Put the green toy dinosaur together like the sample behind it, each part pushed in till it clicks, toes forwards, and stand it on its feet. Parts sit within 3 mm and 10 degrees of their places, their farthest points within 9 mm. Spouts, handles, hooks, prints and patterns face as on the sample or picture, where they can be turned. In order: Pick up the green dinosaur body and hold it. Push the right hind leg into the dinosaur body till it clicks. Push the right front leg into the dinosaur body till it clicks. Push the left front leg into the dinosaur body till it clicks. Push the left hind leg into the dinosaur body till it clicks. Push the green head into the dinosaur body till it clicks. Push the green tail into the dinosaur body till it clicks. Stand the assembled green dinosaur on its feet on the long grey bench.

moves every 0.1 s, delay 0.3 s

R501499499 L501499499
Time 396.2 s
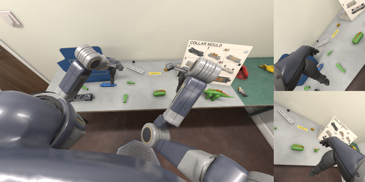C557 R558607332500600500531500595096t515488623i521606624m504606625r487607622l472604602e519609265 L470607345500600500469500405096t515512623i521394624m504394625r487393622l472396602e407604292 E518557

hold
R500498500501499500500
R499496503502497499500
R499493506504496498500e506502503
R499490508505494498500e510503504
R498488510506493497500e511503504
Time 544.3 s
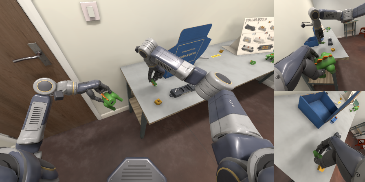C549 R526605366483598487578521559017t516529625i524561625m506561625r490543556l478542551e573567312 L463600326555583494433540437023t515480624i514428625m506454562r490457556l478458551e396612253 E500549

R509476491504494517500 L549497504516503504500e511500522
R509476491504494517500 L549498503517503504500e512499525
R509477491503494517500 L549498503517503505500e514498527
R508478492502494516500 L549497503516503505500e517496530
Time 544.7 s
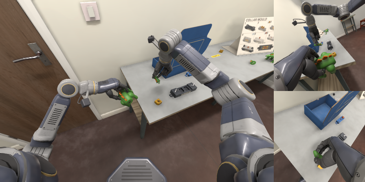C549 R529594362459591491565535567017t516529625i524561625m506561625r490543556l478542551e588569306 L485599329549586513427548452023t515480624i514428625m506454562r490457556l478458551e401613261 E500549

R507483493501495513500 L549497503516503504500e520496530
R505488495501497509500 L549499504517503504500e524496529
L548499504517503504500e527496528
R500498498500500501500 L547498504516502504500
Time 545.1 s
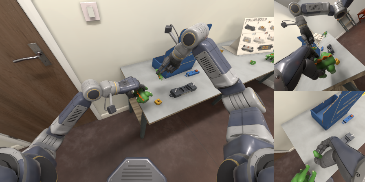C549 R531584359439579490548546574017t516529625i524561625m506561625r490543556l478542551e597574299 L506598332544584531421553469023t515480624i514428625m506454562r490457556l478458551e407612274 E500549

L546498504516502505500
L543499504515503504500
Rt499512497 L533499503512502503500
L521499503508501502500
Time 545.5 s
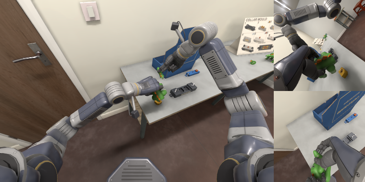C549 R532581358435575490544549575017t516529625i524561625m506561625r490543556l478542551e598576297 L528598334540577549416553486023t515480624i515428625m506454562r490457556l478458551e419610286 E500549

L509499502504500501500
hold
hold
hold
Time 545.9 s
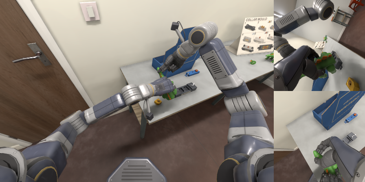C549 R532581358435575490544549575017t515529625i524561625m506561625r490543556l478542551e598576297 L541597336538571559413550496023t515480624i515428625m506454562r490457556l478458551e430608293 E500549

hold
R498499499 L498499499
hold
L498499499
hold
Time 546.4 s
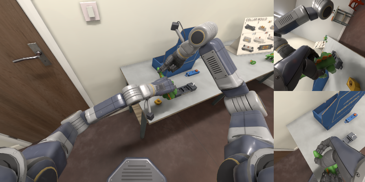C549 R532581358435575490544549575017t515529625i524561625m506561625r490543556l478542551e598576297 L541597336538571560413550496023t515480624i515428625m506454562r490457556l478458551e430608293 E500549

hold
R502503498498501501500
R504507497496502502500
R505507496496502502500
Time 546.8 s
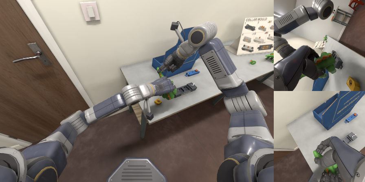C549 R532581358435575490544549575017t515529625i524561625m506561625r490543556l478542551e598576297 L540597336538571560413550496023t515480624i515428625m506454562r490457556l478458551e430608293 E500549

R503504496
R501501497
hold
hold
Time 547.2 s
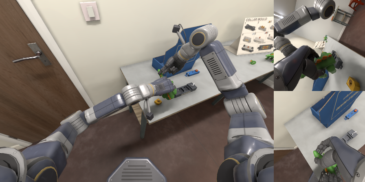C549 R534584357433573488545553572017t515529625i524561625m506561625r490543556l478542551e599578296 L540597336538571560413550496023t515480624i515428625m506454562r490457556l478458551e430608293 E500549

R500501498499501500500
R501503496
R501503495
R501502496500500499500
R501500497t501513496i499496499m500492496
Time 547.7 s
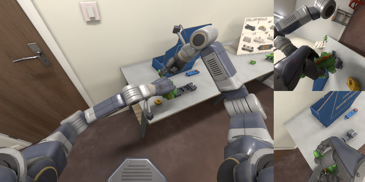C549 R534585356433573488545554571017t515529625i524561625m506561625r490543556l478542551e599578296 L540597336538571560413550496023t515480624i515428625m506454562r490457556l478458551e430608293 E500549

hold
R499499499
hold
Rt501515496i499494498m500491496
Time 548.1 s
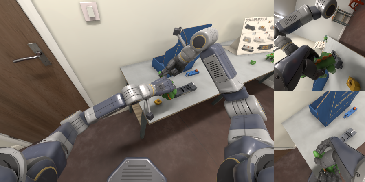C549 R535586355433573487546554571017t515529624i524561625m506561625r490543556l478542551e600579295 L540597336538571560413550496023t515480624i515428625m506454562r490457556l478458551e430608293 E500549

Rt502523492i499490497m499487494
Rt503526491i499489496m499486493
R500500498
R501501496
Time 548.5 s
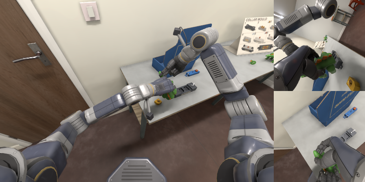C549 R535586355433573487546554571017t515529624i523561625m506561625r490543556l478542551e600579295 L540597336538571560413550496023t515480624i515428625m506454562r490457556l478458551e430608293 E500549

R501503495
R502503494
R502503494
R501503495
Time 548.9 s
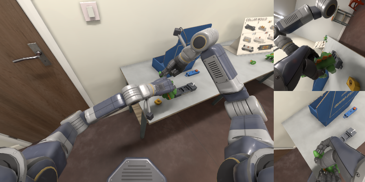C549 R535586355433573487546554571016t515529624i524560625m506561625r490543556l478542551e600580294 L540597336538571560413550496023t515480624i515428625m506454562r490457556l478458551e430608293 E500549

hold
hold
R500500497
hold
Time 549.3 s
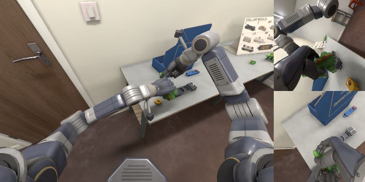C549 R536588353433573488546554571016t516530624i524560625m506561625r490543556l478542551e601582293 L541598335538571559413550496023t516480624i515428625m506454562r490457556l478458551e430609293 E500549

Rt500519494i498492498m499489496
R498498500t500507498i499497499m500496498
R497496502t500499500i500501500m500501500
R497497501t500498500i500502500m500502500
R499498500t500497500i500503500m500503500
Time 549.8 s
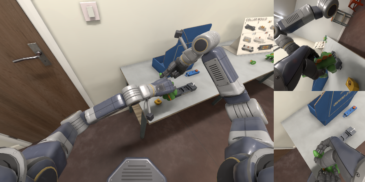C549 R536588353433573488546554571016t516530624i524561625m506561625r490543556l478542551e601582293 L541598335538571559413550496023t516480624i515428625m506454562r490457556l478458551e430609293 E500549

R503495500t500496500i500504500m500504500
R507490501t500490500i500512500m500512500r500498504l500499502
R512481504t499492500r500499503l500498505e505485501
R517474506r500498507l500499504e508474501
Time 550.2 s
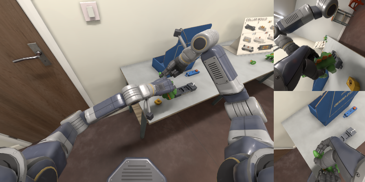C549 R536587354433573487546554571021t516527624i524563625m506563625r490543556l478542551e600581294 L540597336538571560413550496023t515480624i515428625m506454562r490457556l478458551e430608293 E500549

R516475506r500500504e509473499
R511480505r500500504l500500502e505480500
R506489503r500500502e501490501
Rr500500502
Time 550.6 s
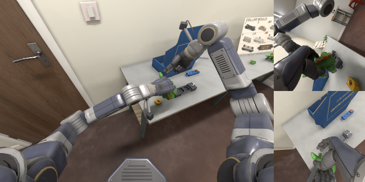C549 R541579356433573487546554571041t516519624i524574626m506575625r490542560l478540555e602574294 L540597336538571560413550496023t515480624i515428625m506454562r490457556l478458551e430608293 E500549

Rr500500502l501500502
Rr500500502
Rt500496500i499504500m500504500r500499501 L498497498
R500500499501499500500i499505500m500505500r500499501 L491493497499498500500
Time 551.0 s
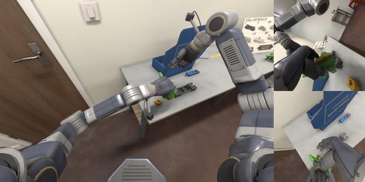C549 R544574358433573487546554571042t515518624i524575625m506575625r490541564l478540557e604569294 L540598336538571560413550496023t515480624i515428625m506454562r490457556l478458551e430609293 E500549

R501502500502498500500t500496500l500499501 L483487497497494501500
R503504500502496499500i500502500 L472479496495491502500
R505506500503494498500 L463472494493488502500e491487509
R506508501504493498500 L458470493492486503500
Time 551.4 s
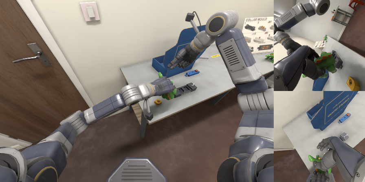C549 R545575358433573487545554571048t515515624i524578626m506578625r490540566l479540559e604569294 L539597336537571560413550495023t515480624i515428625m506454562r490457556l478458551e429609293 E500549

R507509502505492498500 L456470494492486503500
R509510502505491498500 L455472494491485502500t502459484i508544479
R509511502505491498500 L454476494490484502500
R509511502505491498500 L453479494490484502500
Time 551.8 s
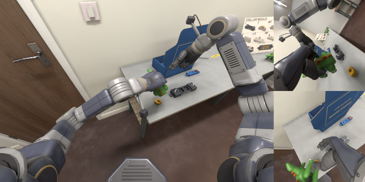C549 R547577359436575485540549577051t515514624i523580625m506580625r490540566l479539560e605571292 L524586334524578558414545475023t515480624i515428625m506454562r490457556l478458551e426604296 E500549

R509510502506491498500 L452481494490484501500e485478507
R509510501506491497500 L451484494490484500500e483480503
R508511501505491497500 L451486494490484500500e477478500
R508511502505491498500 L451489494490484499500e462472492
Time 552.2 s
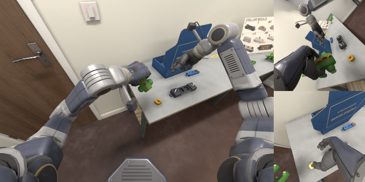C549 R551583360440578482530542586051t515514624i523580625m506580625r490540566l479539560e607575289 L503576331510586550422538450023t514480624i515428625m506454562r490457556l478458551e422595300 E500549

R508510502505492498500 L450492494490484498500e453469483
R508510501505492498500 L450494494490484498500e451471475
R509510501505491498500 L451497494490484497500e452474466
R509511501505491498500 L451502494490484496500e454480457
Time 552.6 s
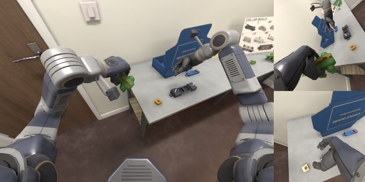C549 R556588361446582481518534592051t515514624i523580625m506580625r490540566l479539560e608579286 L481571329500593537437529428023t514479624i515428625m506454562r490457556l478458551e410585299 E500549

R509510502505492498500 L451506494491485496500e458485449
R507508501504493498500 L452508494492485496500e467494450
R506507501504494498500 L454509494492485496500e481505461
R505505500503495499500 L464508496494488496500e490509472
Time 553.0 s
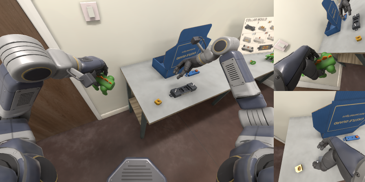C549 R560593363451585480507527596051t515514624i523580625m506580625r490540566l479539560e609582284 L459570326498597522459519411023t513479624i515428625m506454562r490457556l478458551e389574284 E500549

R504503500502497499500 L477505497496493498500t506460484e492503479
L489502498498497499500e496499489
hold
L500499499500500501500
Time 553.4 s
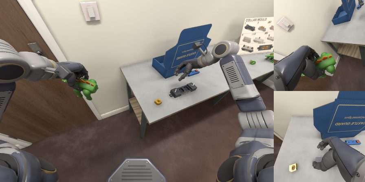C549 R563597364455587480498521598051t515514624i523580625m506580625r490540566l479539560e609584283 L441575323501599511480511403023t513479624i515428625m506454562r490457556l478458551e379575266 E500549

hold
hold
B500498500
B501494501
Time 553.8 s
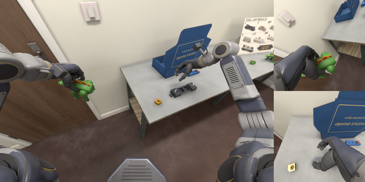C549 R564597364456588480497520598051t515514624i523580625m506580625r490540566l479539560e609585283 L437575323501600509482509402023t514479624i515428625m506454562r490457556l478458551e378575263 E500549

B503489501
B504484502
B505479502
L502498499 B506475503
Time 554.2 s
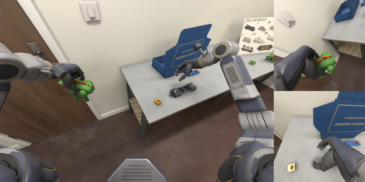C549 R564597364456588480497520598051t515514624i523580625m506580625r490540566l479539560e610585283 L438575323501600509482509402023t514479624i515428625m506454562r490457556l478458551e379575263 E500549

B507471504
B507467504
B508462504
B509459505
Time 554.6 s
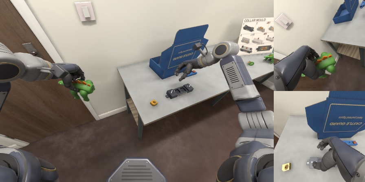C549 R564597364456588480497520598051t515514624i523580625m506580625r490540566l479539560e609585283 L438575323501600509482509402023t514479624i515428625m506454562r490457556l478458551e378575263 E500549

B511455506
B511452506
B512448506
R501500499 B513445506
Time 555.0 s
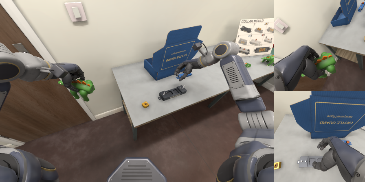C549 R564597364456588480497520598051t515514624i523580625m506580625r490540566l479539560e609585283 L438575323501600509482509402023t514479624i515428625m506454562r490457556l478458551e378575263 E500549

B513442507
Lt506459484 B514440507
B515438507
B515435508
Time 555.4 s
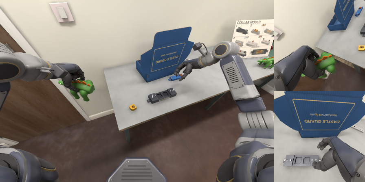C549 R564597364456588480497520598051t515514624i523580625m506580625r490540566l479539560e610585283 L438575323501600509482509402023t514479624i515428625m506454562r490457556l478458551e378575263 E500549

B515433508
B516432508
B516431508
B516430509
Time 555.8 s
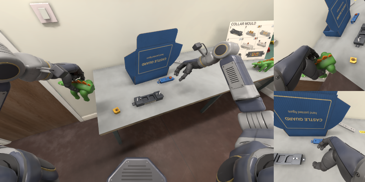C549 R564597364456588480497520598051t515514624i523580625m506580625r490540566l479539560e609585283 L438575323501600509482509402023t515480624i515428625m506454562r490457556l478458551e378575263 E500549

B516429509
B517429508
B517429508
B517429508
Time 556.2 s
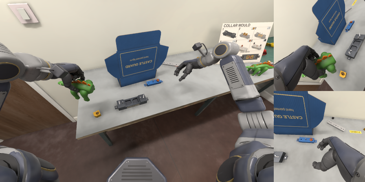C549 R564597364456588480497520598051t515514624i523580625m506580625r490540566l479539560e609585283 L437575323501600509482509402023t515480624i515428625m506454562r490457556l478458551e378575263 E500549

B516429509
B516430509
B516432508
B516433508
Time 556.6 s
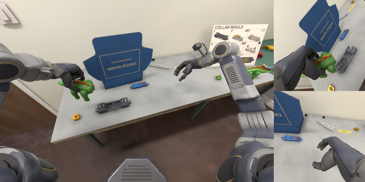C549 R564597364456588480497520598051t515514624i523580625m506580625r490540566l479539560e609585283 L437575323501600509482509402023t515480624i515428625m506454562r490457556l478458551e378575263 E500549

B515435508
B514437508
B514439507
B514441507
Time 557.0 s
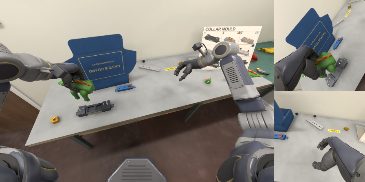C549 R564597364456588480497520598051t515514624i523580625m506580625r490540566l479539560e609585283 L437575323501600509482509402023t515480624i515428625m506454562r490457556l478458551e378575263 E500549

B513444506
B512448506
B511451506
B511454506
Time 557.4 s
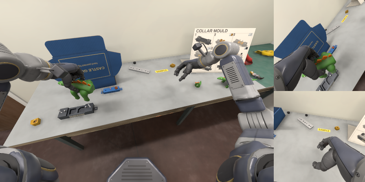C549 R564597364456588480497520598051t515514624i523580625m506580625r490540566l479539560e609585283 L437575323501600509482509402023t515480624i515428625m506454562r490457556l478458551e378575263 E500549

B510457505
B509461504
B508466504
B507470504
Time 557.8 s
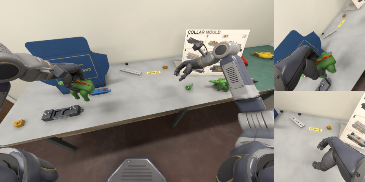C549 R564597364456588480497520598051t515514624i523580625m506580625r490540566l479539560e609585283 L437575323501600509482509402023t515480624i515428625m506454562r490457556l478458551e378575263 E500549

B506474503
B505478503
B504483502
B503487502
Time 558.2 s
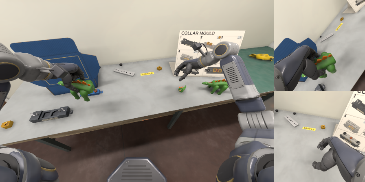C549 R564597364456588480497520598051t515514624i523580625m506580625r490540566l479539560e609585282 L437575323501600509482509402023t515480624i515428625m506454562r490457556l478458551e377575263 E500549

B502492501
B500496500
hold
hold
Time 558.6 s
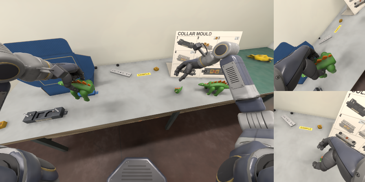C549 R564597364456588480497520598051t515514624i523580625m506580625r490540566l479539560e609585282 L437575323501600509482509402023t515480624i515428625m506454562r490457556l478458551e377575263 E500549

hold
hold
hold
hold
